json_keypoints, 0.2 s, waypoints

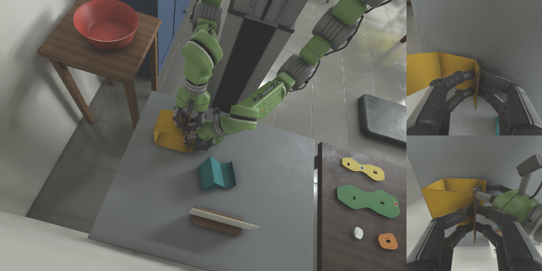R 442 -160 141, 22 3 -98, -5 100 2, 0, tips 18 -5 142, 18 7 143, -18 5 144, -18 -6 145. L 440 -135 19, 6 -49 -87, -2 87 -49, 1, tips 18 11 143, 18 -6 141, -18 -7 142, -18 10 143. Base. Camera 789 -137 776, -45 5 -89, -23 96 17
{"right": {"points": [416.5, -163.4, 257.8, 442.9, -169.7, 140.5, 442.0, -149.7, 140.9], "thumb": [18.3, -5.1, 141.6], "index": [18.4, 7.3, 143.2], "middle": [-18.4, 5.3, 144.3], "ring": [-18.4, -6.3, 144.7]}, "left": {"points": [433.0, -76.2, 123.5, 440.2, -126.3, 14.2, 440.7, -144.2, 24.4], "thumb": [17.9, 10.6, 142.6], "index": [18.4, -6.0, 141.1], "middle": [-18.4, -6.7, 142.0], "ring": [-18.4, 9.9, 143.0]}, "base": [0.0, 0.0, 0.000]}

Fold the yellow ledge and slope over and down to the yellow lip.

{"right": {"points": [416.0, -160.8, 254.0, 443.1, -167.0, 136.8, 442.2, -147.1, 137.3], "thumb": [18.3, 6.9, 135.6], "index": [18.4, -12.7, 132.2], "middle": [-18.4, -25.7, 121.3], "ring": [-18.4, 21.7, 127.6]}, "left": {"points": [432.9, -76.5, 124.4, 440.1, -124.0, 13.6, 440.7, -147.1, 26.8], "thumb": [17.9, 14.6, 142.6], "index": [18.4, -10.0, 141.0], "middle": [-18.4, -10.7, 142.0], "ring": [-18.4, 13.9, 143.0]}, "base": [0.1, 0.2, 0.000]}
